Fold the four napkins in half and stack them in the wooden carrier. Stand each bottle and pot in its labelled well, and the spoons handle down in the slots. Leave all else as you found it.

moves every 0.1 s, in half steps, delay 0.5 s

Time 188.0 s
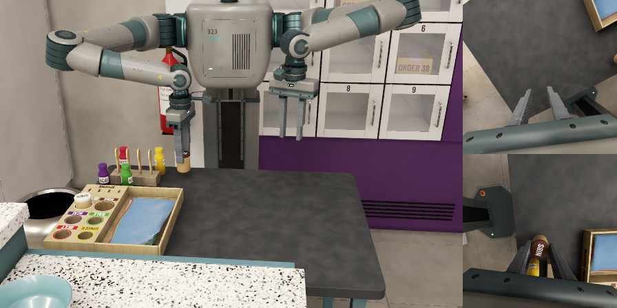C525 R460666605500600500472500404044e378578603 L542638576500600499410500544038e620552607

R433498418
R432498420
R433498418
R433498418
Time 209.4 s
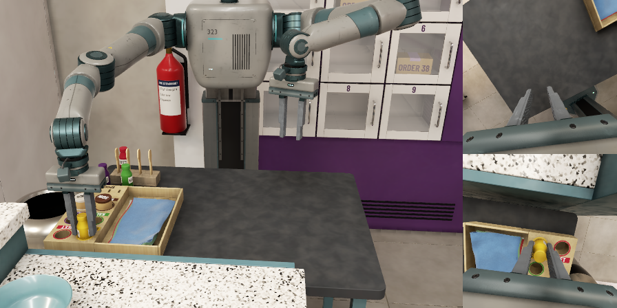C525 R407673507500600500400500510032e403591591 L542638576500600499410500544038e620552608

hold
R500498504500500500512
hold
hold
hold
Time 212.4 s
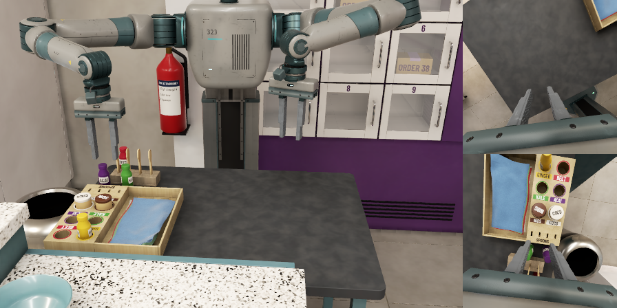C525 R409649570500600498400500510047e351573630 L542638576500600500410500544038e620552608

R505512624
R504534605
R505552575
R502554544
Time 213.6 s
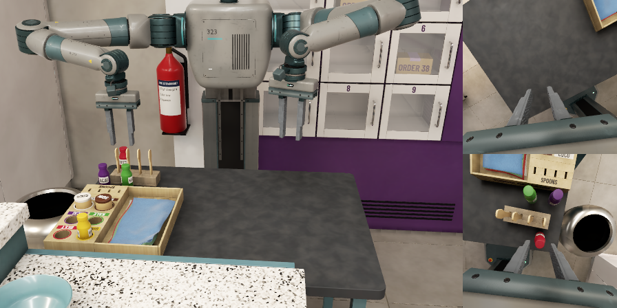C525 R410659615500600500400500510050e337579656 L542638576500600500410500544038e619552607

R503498499
hold
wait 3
R502508501
R502518501500498500497
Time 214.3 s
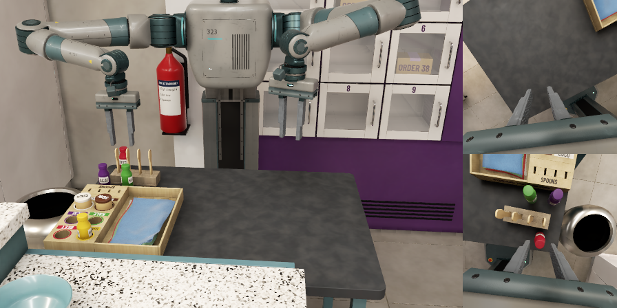C525 R410659615500600500400500510050e337579656 L542638576500600499410500544038e619552607

R501536503
R501550503
R501560503
R501562503
R502552501499500502500e507516481
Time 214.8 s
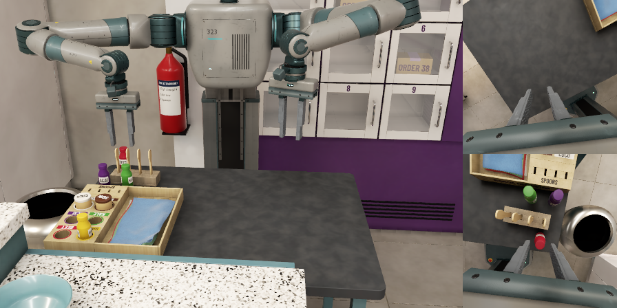C525 R410660614500600500400500510050e337579656 L542638576500600499410500544038e620552607

R501540503e507508483
R501522503e504504489
R501508503500500500500
hold
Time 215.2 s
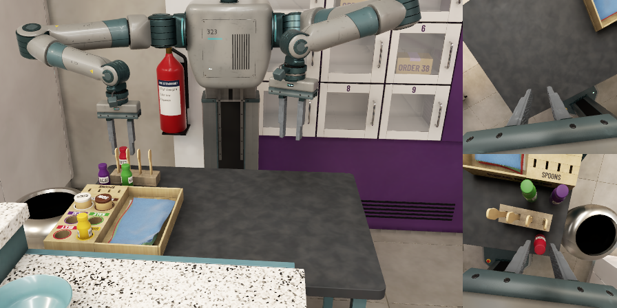C525 R410668615500600500400500509047e337582655 L542638576500600499410500544038e620552607

R500498500500500500497
hold
R501498503500500500497
R501498503
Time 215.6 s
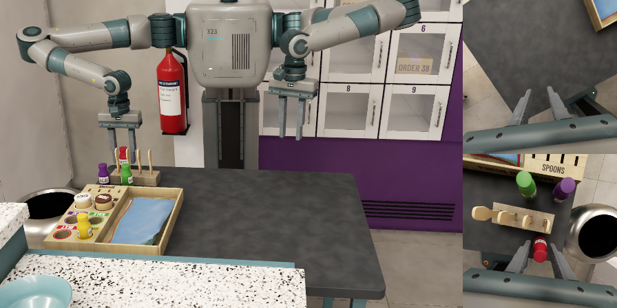C525 R410675615500600500400500509047e338584652 L542638576500600499410500544038e620552607

R501498503500500500497
hold
R502498501500500500497
hold
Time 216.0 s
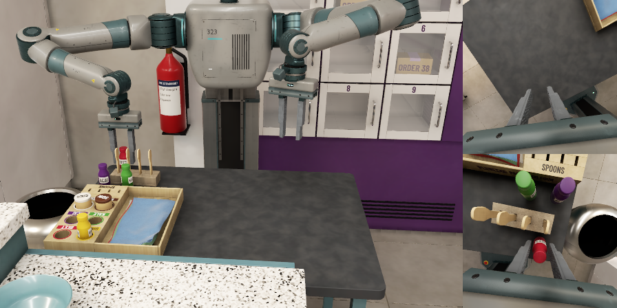C525 R410675614500600500400500509042e338585652 L542638576500600499410500544038e620552607

R502498501500500500497
hold
R501498503500500500497
hold
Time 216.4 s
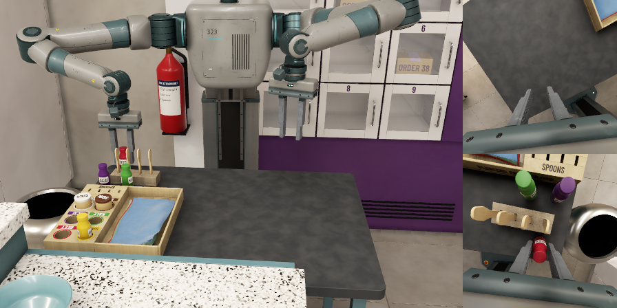C525 R410675615500600500400500509036e338585653 L542638576500600499410500544038e620552607

R501498503500500500497
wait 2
R501488503500500500497
R501474503
R502452501498500499500
R502434501
R501412503
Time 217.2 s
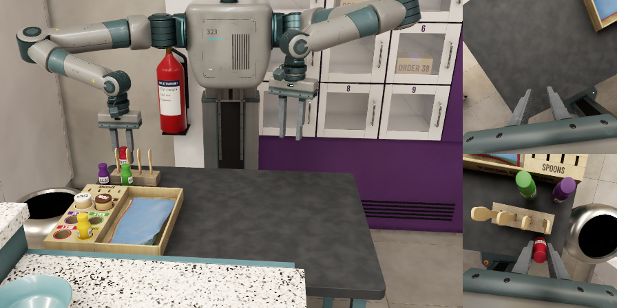C525 R410675614500600500400500509032e338585652 L542638576500600499410500544038e620552607

R501396503
R501386503500502500500
R502384501e503454503
R500388489
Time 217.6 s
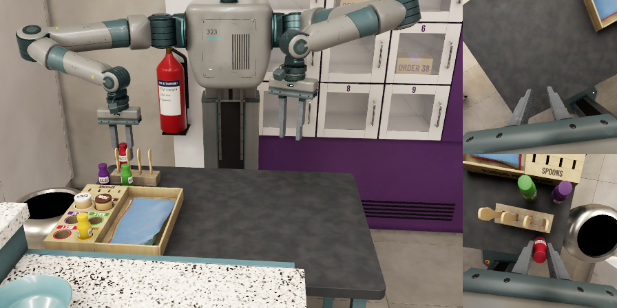C525 R410671614500600500400500509032e338583653 L542638576500600500410500544038e620552607

R498396473
R491426445
R487456418
R483482399
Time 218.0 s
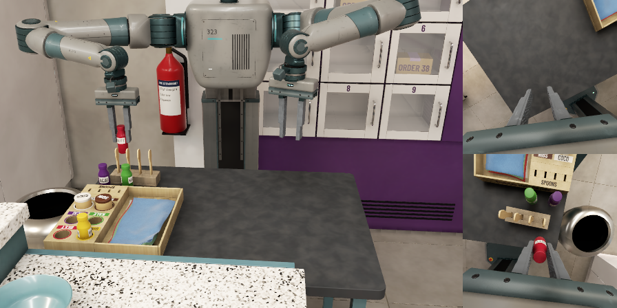C525 R410654614500600499400501509032e337578656 L542638576500600500410500544038e620552607

R483494390
R483502388499500502500e528492440
R483504388e530492439
R483508388e533494438
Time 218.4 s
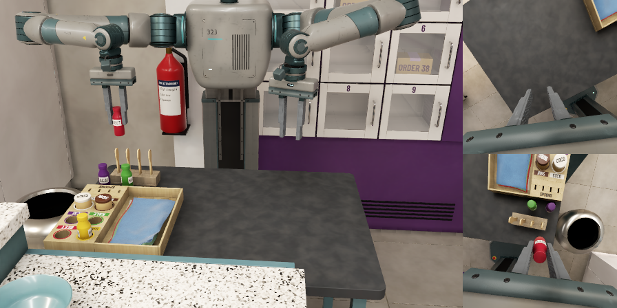C525 R409638609501600499400501510032e337572656 L542638576500600499410500544038e619553608

R481512388e535498438
R481516390e537502437
R481518390e539502438
R481518390
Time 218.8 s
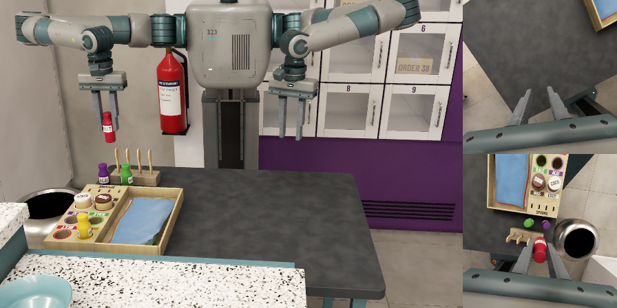C525 R406637590501600501400500510032e341570647 L542638576500600499410500544038e619553607

R481520390
R481520388
R481520388
R481522388e562514430
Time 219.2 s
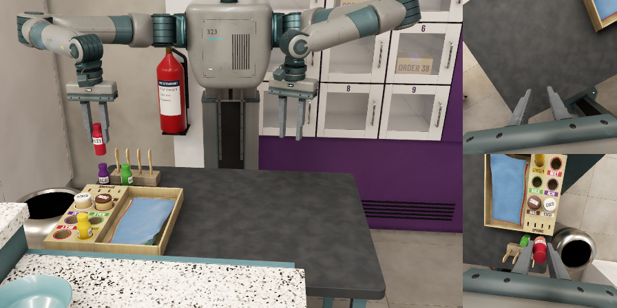C525 R403639571500600501400500510032e347569637 L542638576500600499410500544038e620552607

R481520390e569510426
R481520390
R481520390
R483520390
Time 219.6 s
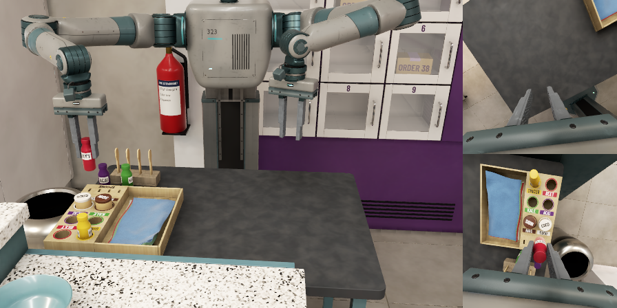C525 R400643553500600501400500510032e354570626 L542638576500600499410500544038e620552607

R482522392
R484526404
R487532418
R489540434
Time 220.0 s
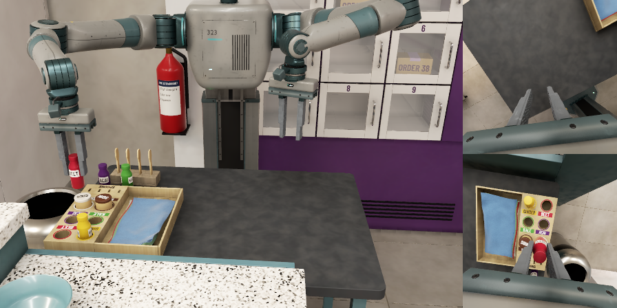C525 R396647534501600501400501510032e364572615 L542638576500600499410500544038e620553608

R491554456
R494562476
R497556492
R498540499
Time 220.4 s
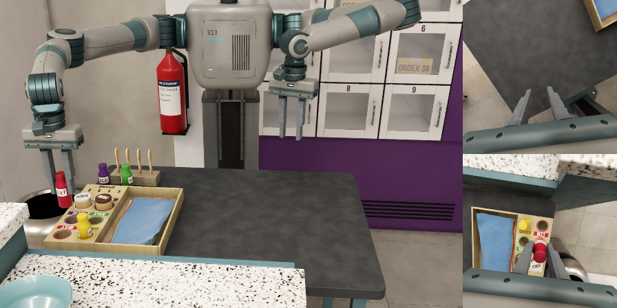C525 R393651516501600501400501510032e380577602 L542638576500600499410500544038e620553608

R499520504
R500508504
R502500505
hold
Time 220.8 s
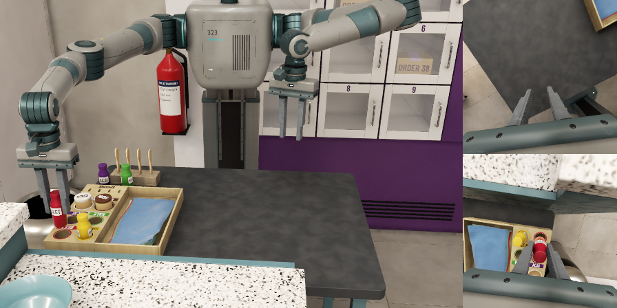C525 R392660508501600501400500510032e396584594 L542638576500600499410500544038e620552608

hold
hold
hold
hold
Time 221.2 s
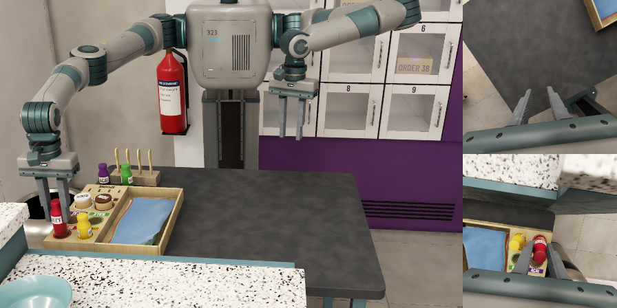C525 R392664507500600500400500510032e398587593 L542638576500600499410500544038e620553608

R500496511
hold
R500496511
hold
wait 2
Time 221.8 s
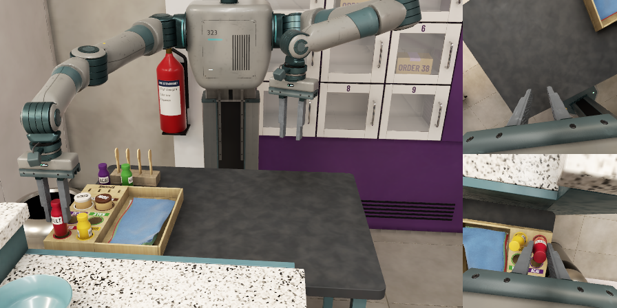C525 R392664507500600500400500510032e398587593 L542638576500600499410500544038e620553608

hold
R502498505
R503500503
R503502503
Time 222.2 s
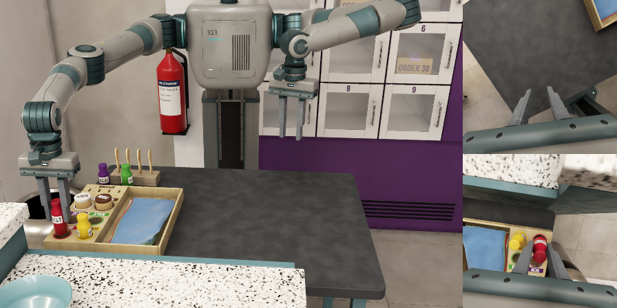C525 R392664508500600500400500510032e396587594 L542638576500600499410500544038e620553608

R502502505
R502502505
R502502507
R500502504
R500504504
R500506504
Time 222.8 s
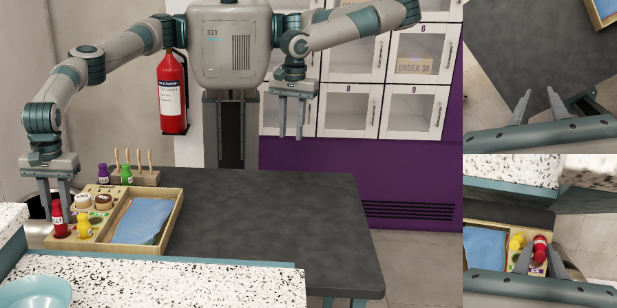C525 R392664508500600500400500510032e397587593 L542638576500600499410500544038e620553608

R502508507
R502510507
R502512507
R502512505
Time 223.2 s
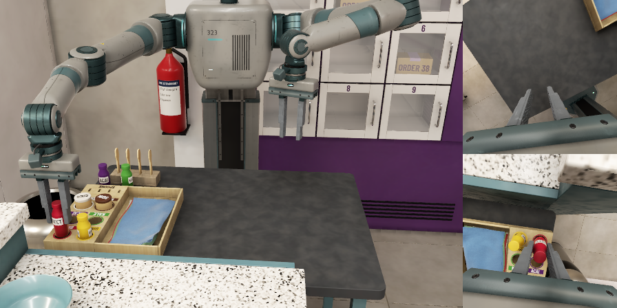C525 R392665508500600500400500510032e397588593 L542638576500600499410500544038e620553608

R502512505
R502510505
R502510507
R502510507
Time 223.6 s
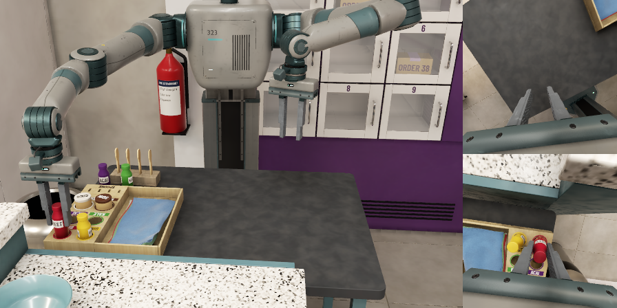C525 R392667508500600500400500510032e397589593 L542638576500600499410500544038e620553608

R502512507
R502510507
R502508505
hold
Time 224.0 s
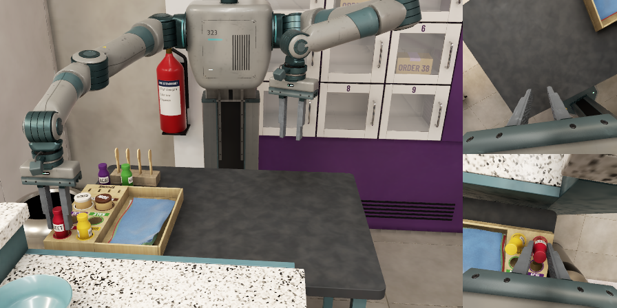C525 R392670508500600500400500510032e399591593 L542638576500600499410500544038e620553608

R500502504
R502502507
R502502507
hold
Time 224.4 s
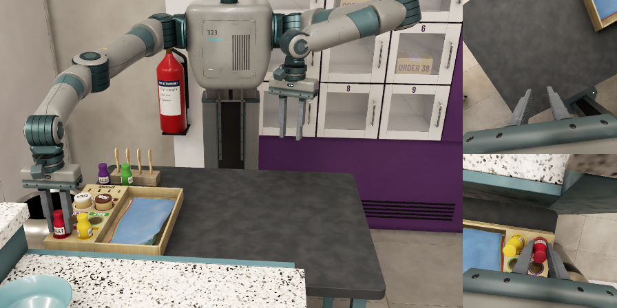C525 R392672508500600500400500510032e399592593 L542638576500600499410500544038e620553608

R502500507
R502502507
hold
R502496507
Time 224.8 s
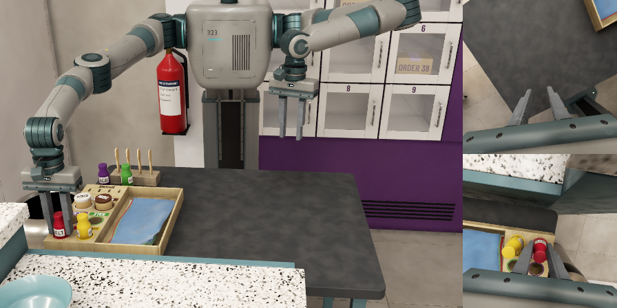C525 R392673508500600500400500510032e400593593 L542638576500600499410500544038e620553608

hold
hold
hold
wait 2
R502498507500500500512
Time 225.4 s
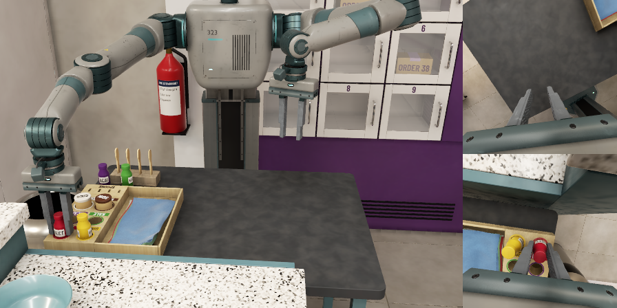C525 R392673508500600500400500510032e400593593 L542638576500600499410500544038e620553608

R502496507
R502484507
R502466507
R502440507
R500422511
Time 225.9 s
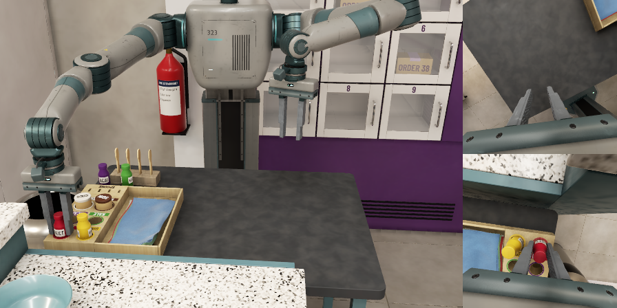C525 R392673508500600500400500510032e400593593 L542638576500600499410500544038e620553608

R502424527
R505440547
R506454562
R510470579e404474555
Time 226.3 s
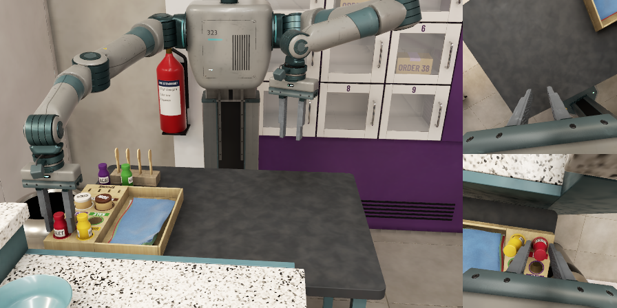C525 R392670508500600500400500510044e399592593 L542638576500600500410500544038e620553608

R512482597e402480565
R515494615501500498503e399488572
R515500626e402494580
R515500632e411496579
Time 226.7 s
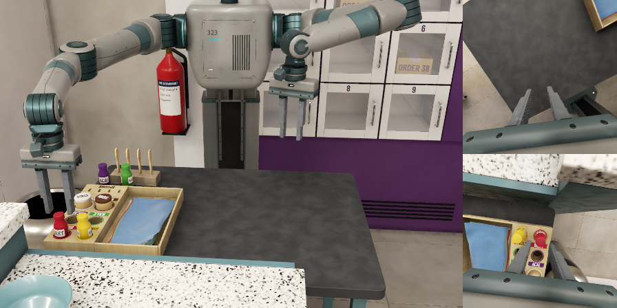C525 R393659512499600500400499510044e390585597 L542638576500600500410500544038e620553608

R516502635e420498578
R516502635e430502576
R517502633e437502574
R517504633e444502573
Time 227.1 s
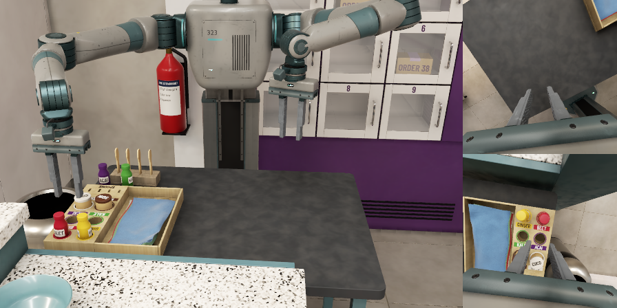C525 R395656528499600499400499510047e372581608 L542638576500600500410500544038e620553608

R519504634e448500572
R516504629503500499503
R516500618
R513500599
